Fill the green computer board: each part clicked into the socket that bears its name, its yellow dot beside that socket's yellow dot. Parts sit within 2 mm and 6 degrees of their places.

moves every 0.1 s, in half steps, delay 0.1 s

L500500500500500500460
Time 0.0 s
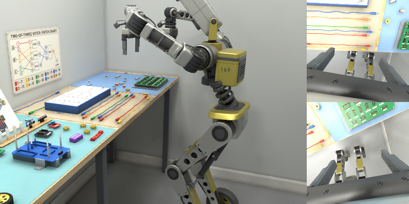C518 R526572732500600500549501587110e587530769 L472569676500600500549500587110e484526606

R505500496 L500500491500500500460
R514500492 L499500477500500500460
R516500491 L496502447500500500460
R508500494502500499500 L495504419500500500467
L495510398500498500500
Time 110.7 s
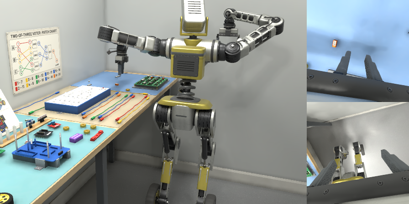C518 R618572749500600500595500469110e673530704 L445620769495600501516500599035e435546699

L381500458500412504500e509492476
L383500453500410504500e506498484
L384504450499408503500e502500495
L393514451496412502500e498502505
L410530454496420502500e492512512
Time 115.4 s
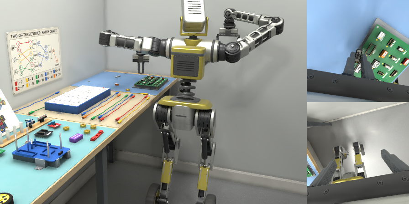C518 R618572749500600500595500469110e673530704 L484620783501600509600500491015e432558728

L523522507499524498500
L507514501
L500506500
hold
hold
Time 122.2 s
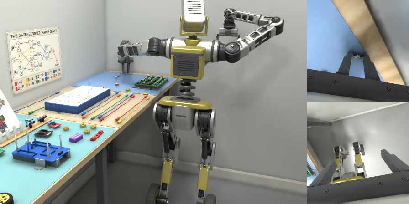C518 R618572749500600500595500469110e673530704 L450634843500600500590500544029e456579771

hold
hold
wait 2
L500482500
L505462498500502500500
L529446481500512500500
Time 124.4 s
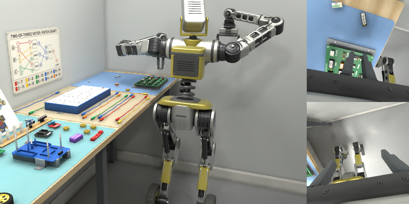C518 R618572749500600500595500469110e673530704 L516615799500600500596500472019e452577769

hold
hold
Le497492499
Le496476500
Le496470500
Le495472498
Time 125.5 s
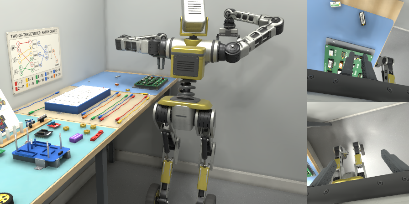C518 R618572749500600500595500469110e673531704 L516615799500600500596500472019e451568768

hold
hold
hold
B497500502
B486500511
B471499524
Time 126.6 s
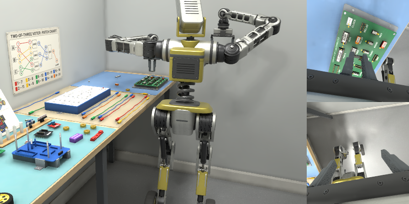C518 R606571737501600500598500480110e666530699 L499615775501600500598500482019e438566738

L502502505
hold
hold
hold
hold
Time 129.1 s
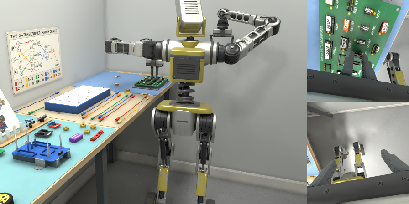C518 R606572737500600500598500481110e665530699 L505625766500600500595500469019e438570738

L500510500
L500508500
L500506500
L500506500
L500504500
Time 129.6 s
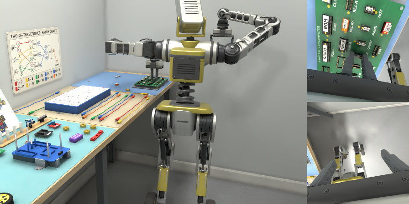C518 R606572737500600500598500481110e665530699 L505628766500600500595500469019e438570738

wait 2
L500512500
L500520500
L500526500
L500530500
L500532500497500499500
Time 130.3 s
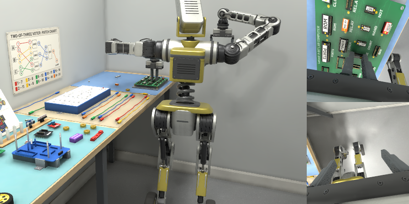C518 R606572736500600500598500481110e665530699 L505628766500600501595500469019e438571738

L500530500
L500518500
L500506500
L500500500
L500496500
hold
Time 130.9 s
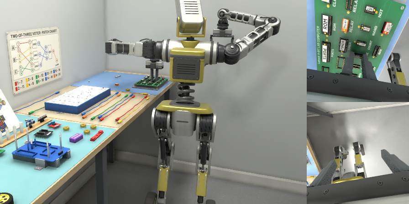C518 R606572737500600500598500481110e665530699 L505628766500600500595500469019e439571738

hold
L500500500
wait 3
L500500500500500500510
L500500500500500500507
hold
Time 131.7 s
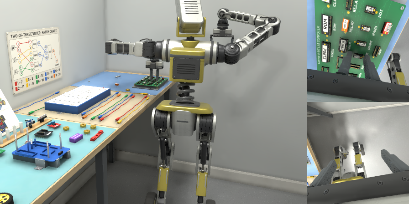C518 R606572737500600500598500481110e665530699 L505628766500600500595500469029e438571737

hold
L500494500
L500478500
L503464512500498500508
L512460538500490500500
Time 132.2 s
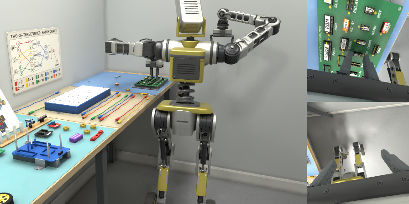C518 R606572737500600500598500481110e665530699 L505625767500600500595500469027e438570737

L521468567500484500500
L528482595500478500500
L534494612500472500500
L534500618500470500500
L534502618500470500500
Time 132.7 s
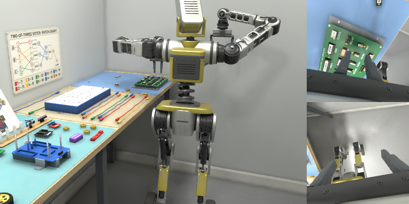C518 R606572737500600500598500481110e665530699 L511620789500600499599500488034e449569748

L533506616502472499500
L533516610503472501500
L526532595503474501500
L520542570503480501500
L510540537503488501500
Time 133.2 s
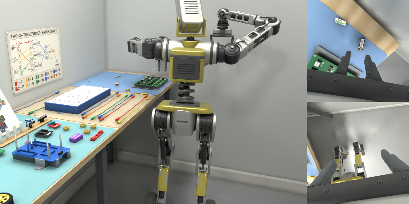C518 R606572737500600500598500481110e665530699 L520624817500600499599500513034e471570761

L504530514
L500516504502498499500
hold
hold
hold
hold
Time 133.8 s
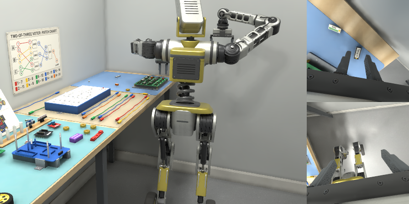C518 R606572737500600500598500481110e665530699 L521629820500600500599500517034e476573763

hold
L499502498
hold
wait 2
L500510500500500500492
L500520500500500500489
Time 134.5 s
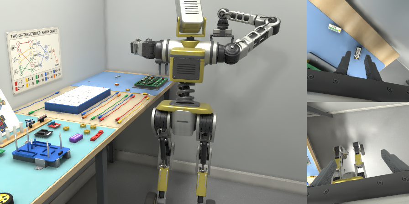C518 R606572737500600500598500481110e665530699 L521629820500600500599499517031e476573763

L500522500
L500516500
L502510499
L502506499
hold
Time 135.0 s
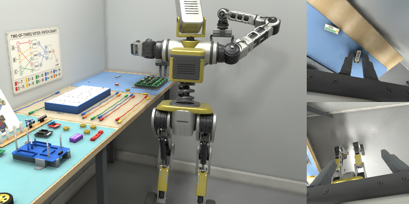C518 R606572737500600500598500481110e665530699 L521634820500600500599500517023e476575763

hold
L500500500500500500477
hold
hold
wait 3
L500484500500498500500
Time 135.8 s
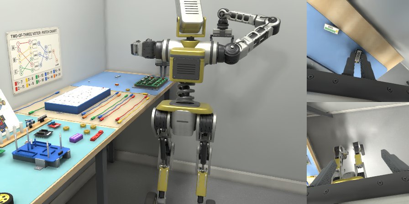C518 R606572737500600500598500481110e665530699 L521634820500600500599500517015e476575763

L498466496500492500500
L491446484500466500500
L485438470500436500500e464468492
L477448451500418500500
L470464437497410499500
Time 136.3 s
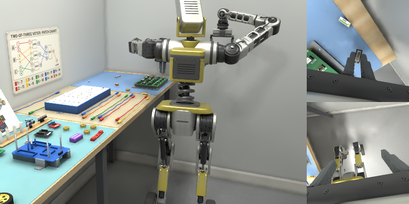C518 R606572737500600500598500481110e665530699 L519624816500600501591500541015e472571762

L464480428497408499500
L465488426497408499500
L465496424498408501500
L465500424498408501500
L465500426500408500500
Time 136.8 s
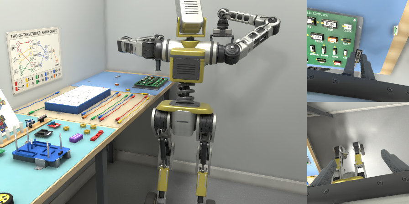C518 R606572737500600500598500481110e665530699 L510618798500600500531500595015e454569753

L465500426499406498500
L465500424497406499500
L463502425497408499500
L464502426498408501500e454490444
L466504427498410501500
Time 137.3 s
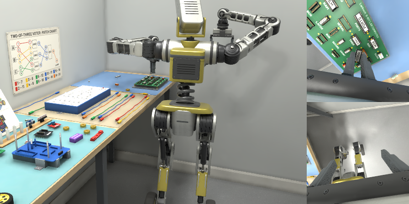C518 R606572737500600500598500481110e665530699 L500618778501600500449500586015e439569739

L469510435498418501500
L474518446500430500500
L486524467500452500500
L494524485498474501500
L498516496
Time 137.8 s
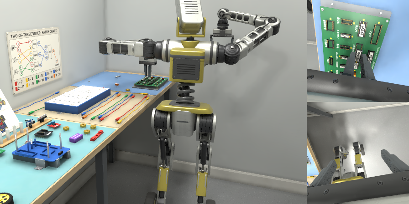C518 R606572737500600500598500481110e665530699 L493622762500600501406500535015e431568726

L500506500500498500500
hold
hold
L498508501
L498516501
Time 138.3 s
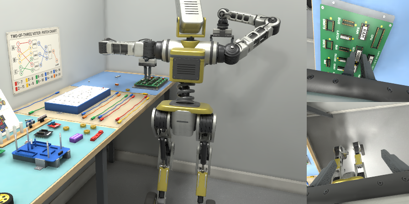C518 R606572737500600500598500481110e665530699 L493624762500600500405500531015e431569725

L498518501
L500514500
L500510500
L500508500
L500506500
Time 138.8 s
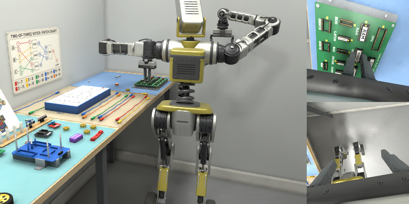C518 R606572737500600500598500481110e665530699 L493628762500600500405500531015e431570725

L500506500
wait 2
L500514500
L500520500
L500528500
L500532500
L500532500
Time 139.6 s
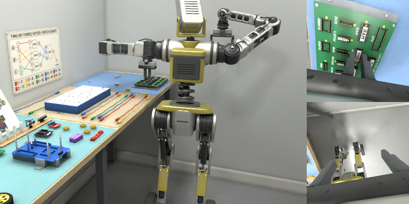C518 R606572736500600500598500481110e665530699 L493628762500600501405500531015e431570725

L500530500
L500520500
L500508500
L500502500
L500498500
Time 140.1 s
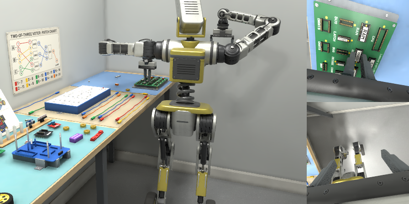C518 R606572737500600500598500481110e665531699 L493628762500600501405500531015e431570725

hold
L500496500
hold
hold
L500500500500500500500
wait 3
L500500500500500500510
L500500500500500500507
hold
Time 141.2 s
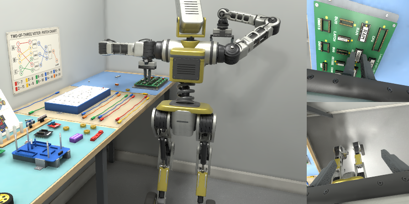C518 R606572737500600500598500481110e665530699 L493628762500600501405500531015e431570725

hold
L500494500
L500476500
L489462509497502499513
L464462533498504501500
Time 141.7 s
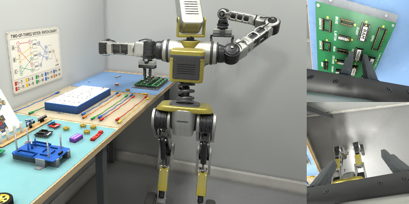C518 R606572737500600500598500481110e665530699 L493626762500600501405500531022e431569725

L438472558500506500500
L420486576500510500500
L409494586500512500500
L406500589500512500500
L404502590501510502500
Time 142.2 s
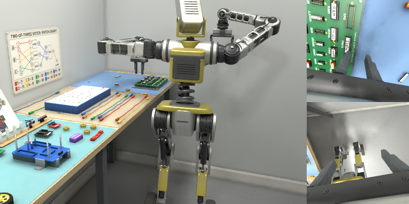C518 R606572737500600500598500481110e665530699 L476620778501600499407501538035e429568723

L404502590501512502500
L404502590503512501500
L406504589503512501500
L411514587501510502500e537500554
L423530577501510502500
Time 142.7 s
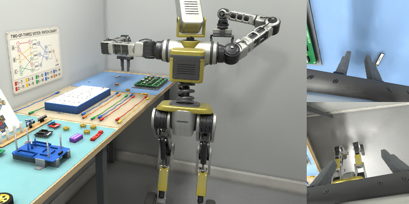C518 R606572737500600500598500481110e665530699 L451620801501600500412501547035e434569731

L439542560501510502500
L466544532
L488534512
hold
L501506502
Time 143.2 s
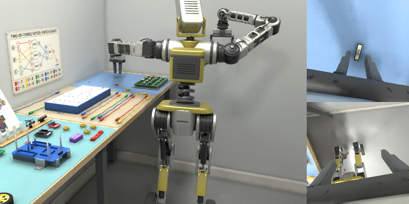C518 R606572737500600500598500481110e665530699 L438629814501600499415501552035e443572742

hold
hold
L501510502500500500492
L501518502500500500489
L501520502
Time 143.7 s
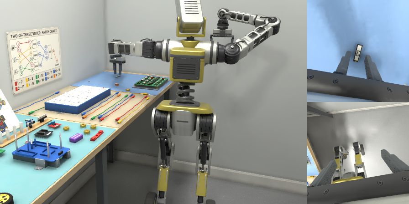C518 R606572737500600500598500481110e665530699 L438630814500600500415500552027e443572742

L500516500
L500510500
L500506500
hold
hold
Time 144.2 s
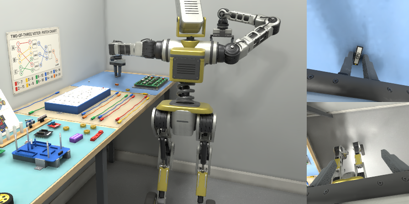C518 R606572737500600500598500481110e665530699 L438634814500600500415500552024e443573743

L500500500500500500476
hold
hold
hold
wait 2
L502480499500502500500
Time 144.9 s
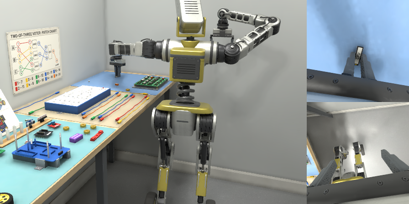C518 R606572737500600500598500481110e665530699 L438634814500600500415500552015e443573743

L502460495500512500500
L513444479500542500500
L528442459500574500500
L541454443500592500500
L548474431500596500500
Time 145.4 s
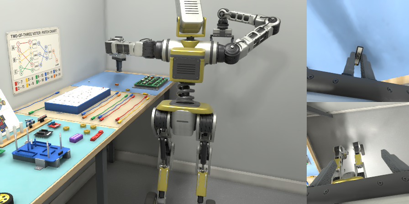C518 R606572737500600500598500481110e665530699 L442622808500600500441500581015e439570738

L552488425499598498500
L552496425499598498500
L554500424497598499500
L554502424497600499500
L554502424497600499500
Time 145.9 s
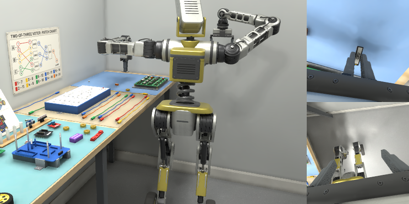C518 R606572737500600500598500481110e665530699 L456620789500600501527500596015e429568723

L554500424499598498500
L554500424499598498500
L554502424500600500500
L553502427500600500500
L551502427497596499500
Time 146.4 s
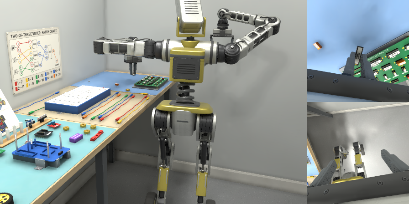C518 R606572737500600500598500481110e665530699 L468620770500600501589500545015e425566712

L547504432497588499500
L541510443500576500500
L527516462500552500500
L515522480497528499500
L506516493
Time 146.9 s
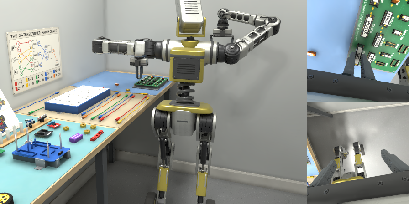C518 R606572737500600500598500481110e665530699 L480622754500600500596500471015e424565708

L502506499500502500500
hold
hold
L500510500
L499518498
L497518499
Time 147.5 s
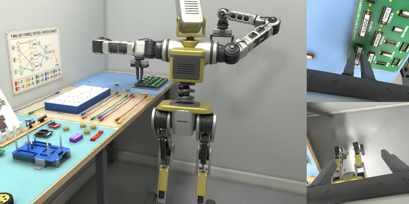C518 R606572737500600500598500481110e665530699 L480625753500600500595500469015e424565708

L498512501
L500510500
L500508500
L500506500
L500506500
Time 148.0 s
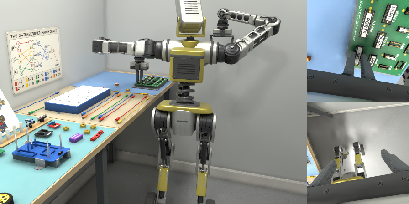C518 R606572737500600500598500481110e665530699 L480628753500600500595500469015e424565708

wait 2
L500514500
L500520500
L500526500
L500530500
hold
